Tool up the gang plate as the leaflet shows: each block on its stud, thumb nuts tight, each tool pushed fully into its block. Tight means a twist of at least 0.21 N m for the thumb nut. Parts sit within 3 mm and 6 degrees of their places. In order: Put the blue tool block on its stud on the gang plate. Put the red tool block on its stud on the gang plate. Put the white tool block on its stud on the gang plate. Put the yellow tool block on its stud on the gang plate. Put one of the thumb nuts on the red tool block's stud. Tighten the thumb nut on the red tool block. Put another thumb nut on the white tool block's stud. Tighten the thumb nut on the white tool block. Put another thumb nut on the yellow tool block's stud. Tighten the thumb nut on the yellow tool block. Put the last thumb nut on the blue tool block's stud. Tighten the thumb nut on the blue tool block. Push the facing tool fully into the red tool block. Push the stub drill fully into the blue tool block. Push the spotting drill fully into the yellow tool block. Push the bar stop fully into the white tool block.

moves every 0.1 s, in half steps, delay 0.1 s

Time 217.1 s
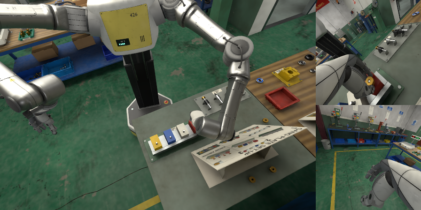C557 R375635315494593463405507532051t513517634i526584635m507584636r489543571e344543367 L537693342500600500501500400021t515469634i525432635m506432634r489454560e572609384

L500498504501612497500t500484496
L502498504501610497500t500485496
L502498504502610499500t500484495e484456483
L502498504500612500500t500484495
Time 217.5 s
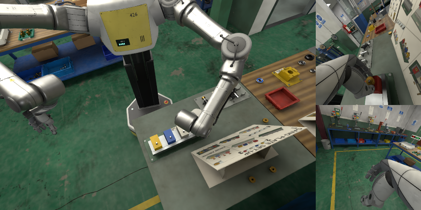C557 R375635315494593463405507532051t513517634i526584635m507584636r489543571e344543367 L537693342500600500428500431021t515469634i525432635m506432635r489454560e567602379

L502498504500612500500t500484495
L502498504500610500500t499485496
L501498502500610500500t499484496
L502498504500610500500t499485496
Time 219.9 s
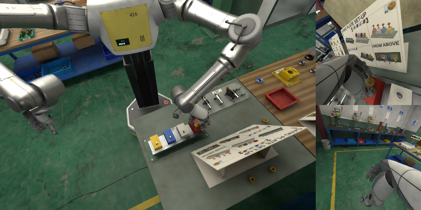C557 R375635315494593463405507532051t513517634i526584635m507584636r489543571e344543366 L537692342500600499401500513033t515474634i526425635m506425635r489457570e569589380

L499500503502388499500
L499500503502390499500
L499500503500390500500r500500501e487544495
L501500502498390501500
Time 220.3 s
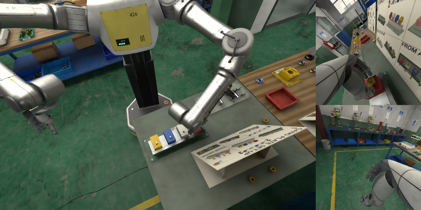C557 R375635315494593463405507532051t513517634i526584635m507584636r489543571e344543366 L537692343501600500417501445033t515474634i526425635m506425635r489457571e566597378

L501500502498390501500
L502500504500388500500
L503500503500388500500
L503500501498390501500
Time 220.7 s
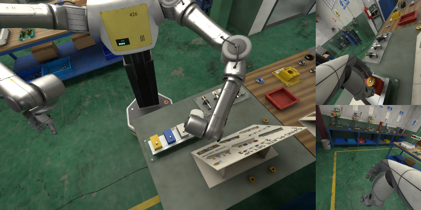C557 R375635315494593463405507532051t513517634i526584635m507584636r489543571e344543366 L537692343501600501493501400033t515474634i526425635m506425635r489457572e569607382

L503500501498390501500
L502500504498388501500
L502498504496388502500
L502498504496388502500
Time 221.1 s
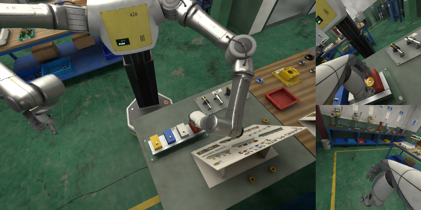C557 R375635315494593463405507532051t513517634i526584635m507584636r489543571e344543366 L537692343502600501568499426033t515474634i526425635m506425635r489457572e580612393

L503498501496388502500
L501498502497398503500e554496575
L501498502497416503500
L501500502497442503500t500497500i500503500m500503500
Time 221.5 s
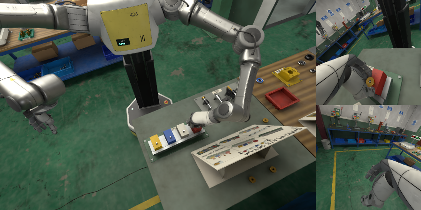C557 R375635316494593463405507532051t513517634i526584635m507584636r489543571e344543367 L537692343501600501599499484033t515474634i526425635m506425635r489457572e590612406

L500502500t501496500i500504500m500504500
L498506501498494501500t501496500i500504500m501504500
Lt501496500i500505500m501504500
L499500503i500505500m500504500
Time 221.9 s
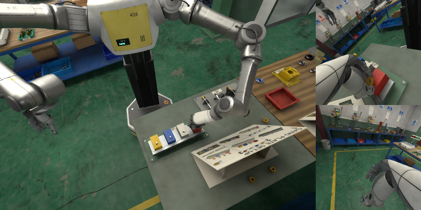C557 R375635315494593463405507532051t513517634i526584635m507584636r489543571e344543367 L537693342501600501600499502025t515470634i526429635m507429635r489457572e593611411

Lt499500500i499500500m499500500
Lt500494499i499503499m500502499r500499498
Lt501487497i499506498m500505498r500500497
Lt501483495i499508497m500507497r500500497
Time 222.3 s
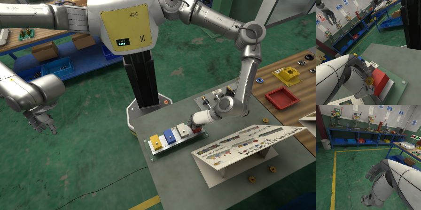C557 R375635315494593463405507532051t513517634i526584635m507584636r489543571e344543367 L537693343501600500600499502023t515469634i525430636m507430635r489456570e593612412

Lt501485495r500500497
Lt501484495i499510497m500509497r500500497
L500498504t501484496r500500497
Lt501484496r500500497
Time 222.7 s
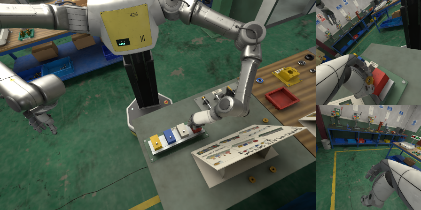C557 R375635315494593463405507532051t513517634i526584635m507584636r489543571e344543367 L537693342500600500600500501021t516468634i526431635m507431635r489457567e593612412

Lt501484496i498509498r500499497
Lt501484495r500499497
Lt501484495r500499497
L502498504500504500500t501480494i498511497m499510497r500499498
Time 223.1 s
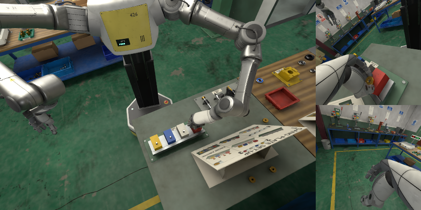C557 R375635315494593463405507532051t513517634i526584635m507584636r489543571e344543367 L537693342500600500600500502021t515468634i526431635m507431635r489456563e593612412

L500498504500524500500t503470488i497516494m499515493r500499499
L500500504500550500500t503467487i497518494m499516493r500498499
L499500503502576499500t503466486i497519493m500517492
L499498503502594499500t503467486
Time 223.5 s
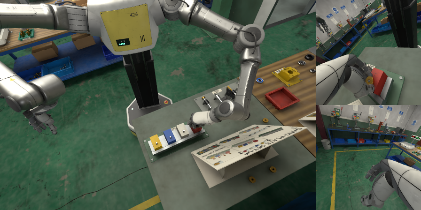C557 R375635315494593463405507532051t513517634i526584635m507584636r489543571e344543367 L537693343500600500597500477020t516467634i525431635m506432635r489454561e591612408

L499498503502602499500t503466486
L500498504501602497500t503466486
L500498504499602498500t503466486
L500498504501604497500t503466486i498518494m499516493
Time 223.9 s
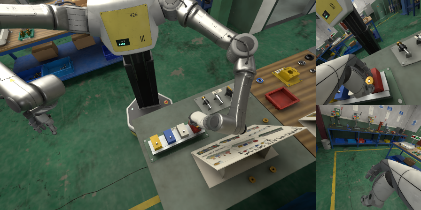C557 R375635315494593463405507532051t513517634i526584635m507584636r489543571e344543367 L537693342500600500556500417020t516468634i525432635m507432635r489453560e580612393

L502498504501604497500t503466486
L502498504501602497500t503466485i497517494
L502500504501602497500t503465485
L502500504502604499500t503465485
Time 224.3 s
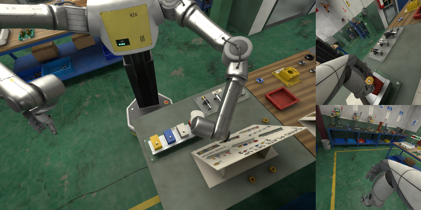C557 R375635315494593463405507532051t513517634i526584635m507584636r489543571e344543367 L537694342500600500475500403019t516468634i526432635m507432635r489453560e569607381

L502498504502604499500t503466486
L502498504501602497500t503466486
L502500504499602498500t503466486
L502500504500604500500t503466485e498458494
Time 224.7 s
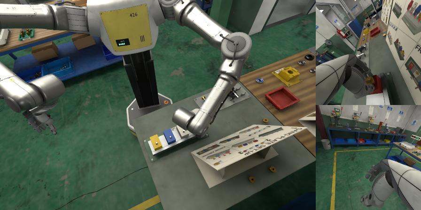C557 R375635315494593463405507532051t513517634i526584635m507584636r489543571e344543367 L537694342500600500421500439019t516468634i526432635m507432635r489453560e566601378

L502498506500604500500t503466485
L502498504500600500500t503466486
L502498504502586499500t503466486
L502498506500570500500t503466486
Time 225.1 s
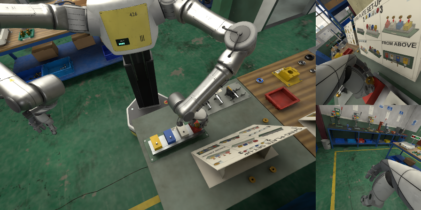C557 R375635315494593463405507532051t513517634i526584635m507584636r489543571e344543366 L537694342501600501401501515019t516468634i526432635m507432635r489453560e569590379

L502498504500564500500t503466486
L502498504500564500500t503466486
L502498504500564500500t503466486
L502498504499564503500t503466486
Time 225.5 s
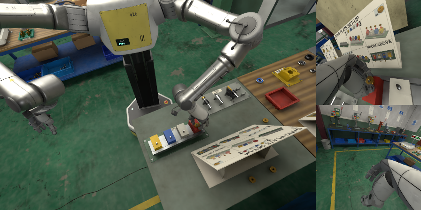C557 R375635315494593463405507532051t513517634i526584635m507584636r489543571e344543366 L537694343501600501415501553019t516468634i526432635m507433635r489453560e572586382

L502498504499564503500t502466486e523472525
L501498502501560502500t502466486
L501498502500540500500t502466486i497519494
Lt502466486i497519493m500514494
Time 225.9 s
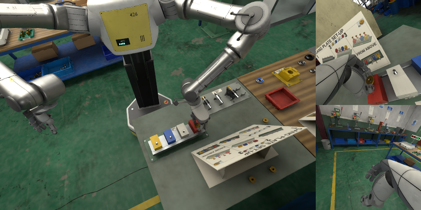C557 R375635316494593463405507532051t513517634i526584635m507584636r489543571e344543366 L538694343501600501446500584019t516468634i526430636m506435634r489453560e578580388

Lt502466486i497520493
Lt502466486m500511495
L496498500501502502500t502466486
L496498500501514502500t502466486
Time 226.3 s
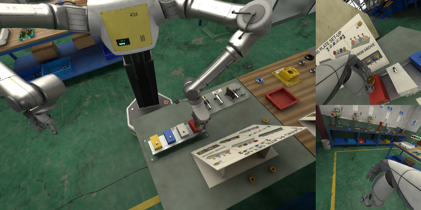C557 R375635315494593463405507532051t513517634i526584635m507584636r489543571e344543366 L538694343501600500448500585018t516467634i527431636m507435634r489453560e578579388

L496498500499528503500t502466486
L494498500499534503500t502467486
L493498499501536502500t502467486i496521492
L491498499501536502500t502467486
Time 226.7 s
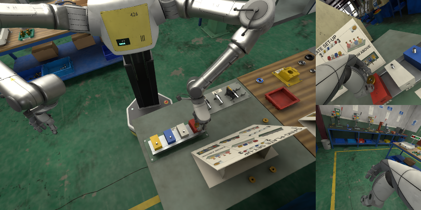C557 R375635316494593463405507532051t513517634i526584635m507584636r489543571e344543366 L538694343501600500465500594017t516466634i526430636m507437634r489453560e580578391

L489498500501534502500t502467486m499508496
L489498500499522503500t502467486
Lt501467486
Lt501467486
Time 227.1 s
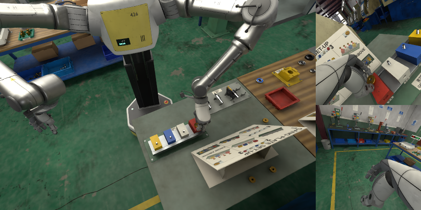C557 R375635316494593463405507532051t513517634i526584635m507584636r489543571e344543366 L538694343501600500483500598016t516466634i525430636m506438633r489453560e582576394

Lt501467486
L498498501500500500500t501467486
Lt501467486m501506497
L496498502t501467486
Lt501467486i497522492
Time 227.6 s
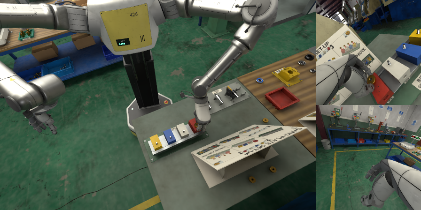C557 R375635316494593463405507532051t513517634i526584635m507584636r489543571e344543367 L539694343501600500482500598016t516466634i525430636m506438633r489453560e582576394

L501498502500500500500t500467486
Lt500467486
Lt500468486
Lt500468486
Lt500469488i497521493m500505498
L496498502t499485495i499510497m500503499
L489498500501506502500t500501500i500501500m500500499
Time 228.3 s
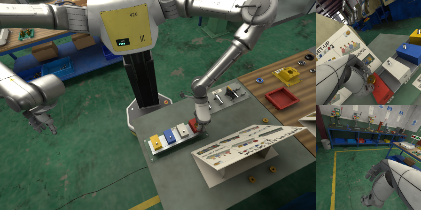C557 R375635315494593463405507532051t513517634i526584635m507584636r489543571e344543367 L539694343501600500481500598016t516466634i525430636m507438634r489453560e582576394

L489498500i500499500m500500499
Lm500500499
Lt500499500i500499500m500500499
L493498503t500500499i500498500m500499500
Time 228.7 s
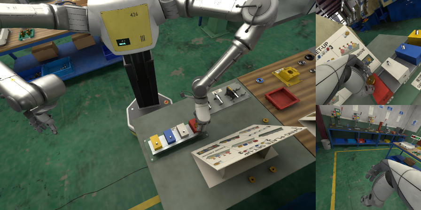C557 R375635315494593463405507532051t513517634i526584635m507584636r489543571e344543366 L538694343501600500483500599021t515469634i525428636m507435634r489453560e582575394

Lt499504499i500495499m500495500r500501501
Lt499506500i500495500m500490501r500502505
Lt499505501i500497500m501490501r500501506
Lt500502501i500501500r500501506
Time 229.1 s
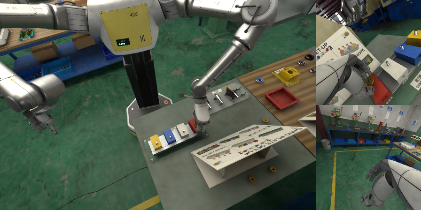C557 R375635315494593463405507532051t513517634i526584635m507584636r489543571e344543367 L537694343501600500484500599030t515473633i525424635m507429634r489454562e582576393

Lm500499501r500501505
L501494502t500499500r500502504
L501488502r500501503
L503478503m500501500
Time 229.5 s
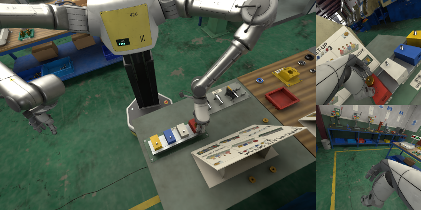C557 R375635315494593463405507532051t513517634i526584635m507584636r489543571e344543367 L537693343501600500484500599034t514475634i525425635m507424635r489456569e582575394

L506470504497500499500
L523466508491502495500t500503500i500497500m500497500
L546468512483504490500
L548480513480504489500
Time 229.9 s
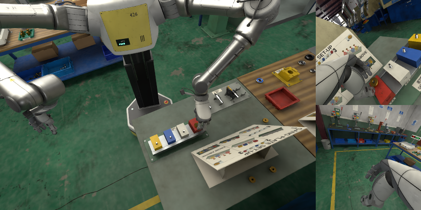C557 R375635315494593463405507532051t513517634i526584635m507584636r489543571e344543366 L540688343502600498484503599034t514475634i525424635m507424636r489456571e584572397

L539492510485502491500
L529498508489502494500e524522531
R498500501 L525500507491502493500e528532538
L518502508490502496500e541556559
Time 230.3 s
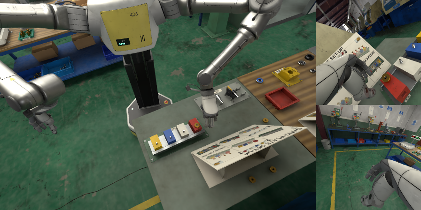C557 R375635315494593463405507532051t513517634i526584635m507584636r489543571e344543367 L549685344509598485488516598039t514477634i525422635m507421636r489456571e592575408

L521500509490502496500e549584584
L525500509490502496500e550598603
L532498509489502494500e543604610
L531496507487504495500e527606608
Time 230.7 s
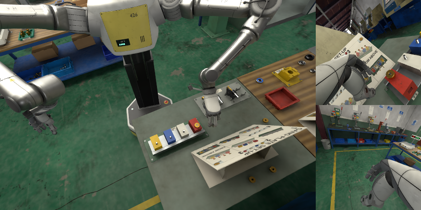C557 R375635316494593463405507532051t513517634i526584635m507584636r489543571e344543367 L553686345512597480490521597039t514477634i525422635m507421636r489456571e600588422

L533498508487504495500e516604608
L533498506489502494500e504610604
L533502508489502494500e492608596
L534500510486502493500e482600589
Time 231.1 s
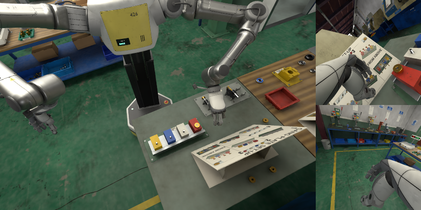C557 R375635316494593463405507532051t513517634i526584635m507584636r489543571e344543366 L560685346516595473493529596039t514477634i525422635m507421636r489456571e604610445

L534500510486502493500e477590581
L539500510488502492500e475576571
L564502513489502489500e483542563
L593502516488504486500e492508559
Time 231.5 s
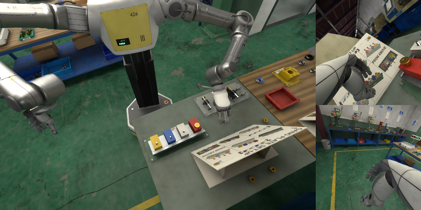C557 R375635316494593463405507532051t513517634i526584635m507584636r489543571e344543366 L568685347521591465496536593039t514477634i525422635m507421636r489456571e601627462

L609500518494506485500e504476546
L611498517502504488500e515446522
L610498516506504489500e520430501
L607498515508504488500e521420487
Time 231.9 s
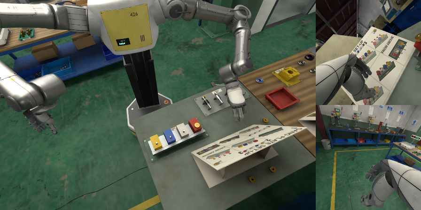C557 R375635316494593463405507532051t513517634i526584635m507584636r489543571e344543366 L590685350528588461503539592039t514477634i525422635m507421636r489456571e602622472

L607498515510504492500e520410470
L605496513514506497500
L581496512513504499500
L549496510508502503500
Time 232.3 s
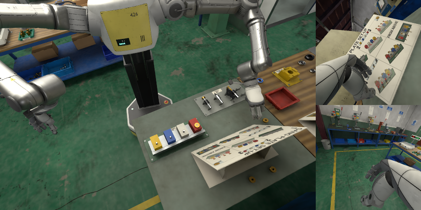C557 R375635316494593463405507532051t513517634i526584635m507584636r489543571e344543366 L613686353532589467510532594039t514477634i525422635m507421636r489456571e606602467

L525502507509502505500
L523500504508500503500
L520502502506500504500
L522504506507502506500
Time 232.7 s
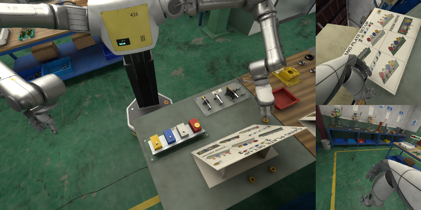C557 R375635316494593463405507532051t513517634i526584635m507584636r489543571e344543366 L622686354529591472510526596039t514477634i525422635m507421636r489456571e607591458

L525504507509502505500
L527506508509500505500
L532516509513502510500
L538524508516504513500
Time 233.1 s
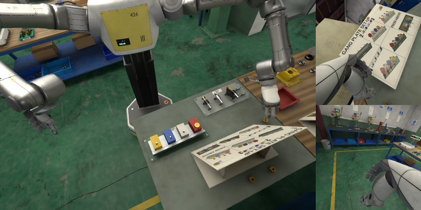C557 R375635315494593463405507532051t513517634i526584635m507584636r489543571e344543366 L628687354525594476510522597039t514477634i525422635m507421636r489456571e605581446

L543526504519504514500
L543536506522502517500
L547548505524504521500
L543556504523504519500
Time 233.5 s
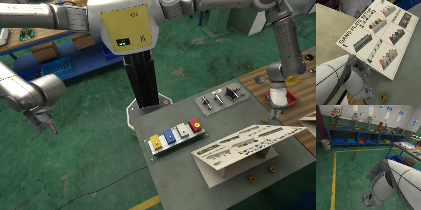C557 R375635315494593463405507532051t513517634i526584635m507584636r489543571e344543366 L637694356513598487511511599039t514477634i525422635m507421636r489456571e601579427

L530546505517504515500
L517528506510502509500
L504512505
L497502503
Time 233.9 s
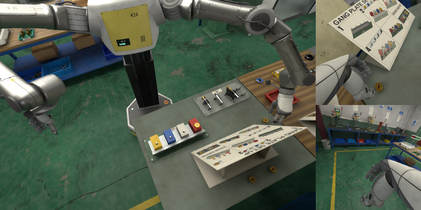C557 R375635315494593463405507532051t513517634i526584635m507584636r489543571e344543367 L644703357501600500513500599039t514477634i525422635m507421636r489456571e596594413

L495498504500500500500
hold
L498498501
hold
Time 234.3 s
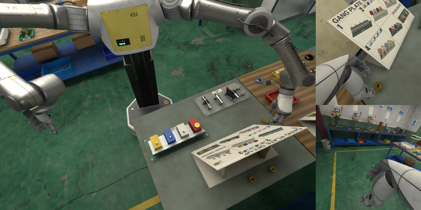C557 R375635316494593463405507532051t513517634i526584635m507584636r489543571e344543367 L644704357500600500513500599039t514477634i525422635m507421636r489456571e596596413

hold
hold
hold
hold
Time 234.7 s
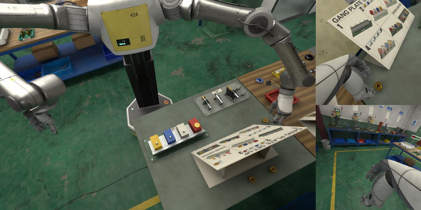C557 R375635316494593463405507532051t513517634i526584635m507584636r489543571e344543367 L644704357500600500513500599039t514477634i525422635m507421636r489456571e596596413

L496496502
L496496500
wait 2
L495506504
L493518505
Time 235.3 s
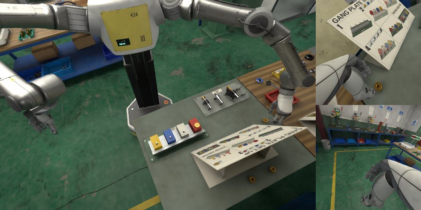C557 R375635316494593463405507532051t513517634i526584635m507584636r489543571e344543367 L644704357500600500513500599039t514477634i525422635m507421636r489456571e596595413

L493534505500498500500
L493544505t500498500i500502500m500502500
L494544507t500495499m500503499
L495536504t500498500m500502500
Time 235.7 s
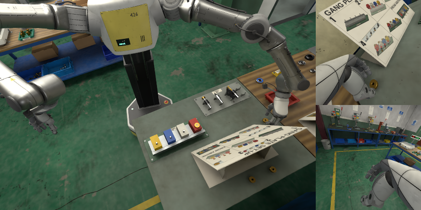C557 R375635316494593463405507532051t513517634i526584635m507584636r489543571e344543367 L643713358500600501513499599036t514475634i525423635m507423635r489456571e595604412

L499520503
L497510503
hold
hold
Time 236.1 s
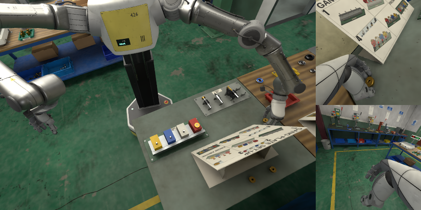C557 R375635316494593463405507532051t513517634i526584635m507584636r489543571e344543367 L643717358500600500512500599035t514475634i525424635m507424636r489456571e594608412

L498496501
Lt500497500i500504500m500504500
Lt501496500i500505500m500505500
Lt501496500i500505500m500505500
Lt501496500i500505500m500506500
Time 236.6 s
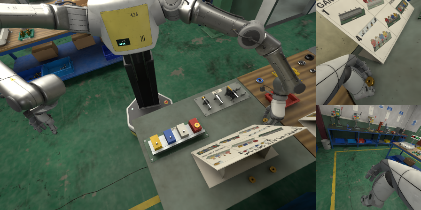C557 R375635316494593463405507532051t513517634i526584635m507584636r489543571e344543367 L643717358500600500512500599028t515472634i525428635m507428636r489456571e594609412

Lt501496500i500505500m500505500
Lt500501500i500505500m500501500
Lt500499500i500501500m500502499
Lt501492498i500503499m500505498
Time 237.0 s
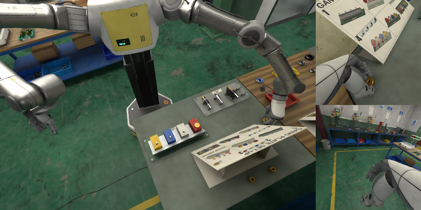C557 R375635316494593463405507532051t513517634i526584635m507584636r489543571e344543367 L643717357500600500512500599025t515472635i526432636m507430636r489456571e594609412

Lt501486496i499504498m500507497r500500497
Lt501486496i499505498
Lt501487497i499505498m499507497r500500497
L496492502499498498500t501488497r500500497
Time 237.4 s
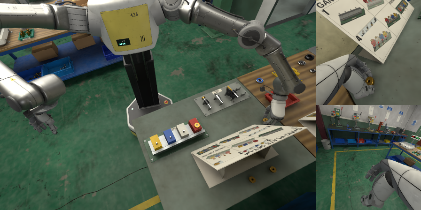C557 R375635316494593463405507532051t513517634i526584635m507584636r489543571e344543367 L643717358500600500512500599022t515469634i525432635m507431636r489456568e594609412

L494484502497494499500t501488498r500500497
L492468501495486498500t501488497m500507498r500500497
L483450500490472496500t501488497r500499497
L475438502485458495500t501487497i499506499r500499497
